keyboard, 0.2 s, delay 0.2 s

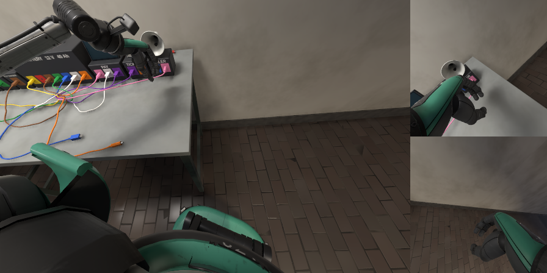R 469 24 68, -1 100 1, 59 0 81, 24, tips 15 27 124, 24 66 125, 6 66 125, -10 40 66, -21 39 59. L -208 276 450, 12 99 0, -22 3 -98, 23, tips 15 -28 124, 24 -66 126, 6 -65 125, -10 -40 66, -21 -39 60. Base. Head 21 46. Camera 383, -7 84 54, 100 8 0

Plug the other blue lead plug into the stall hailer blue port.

L> s1
